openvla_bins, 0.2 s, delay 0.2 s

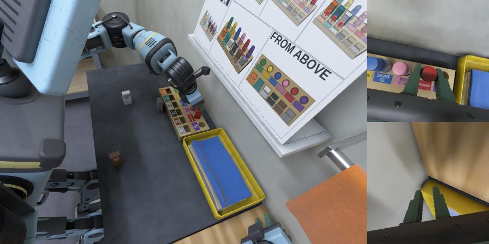R 229 283 540, 35 -11 93, -72 60 34, 20. L 67 -67 770, 39 45 81, 35 74 -58, 26. Base. Camera 1440, 9 -64 -77

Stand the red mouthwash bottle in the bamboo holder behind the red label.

128 128 128 128 128 128 45 128 130 131 128 128 128 49 128 128 128
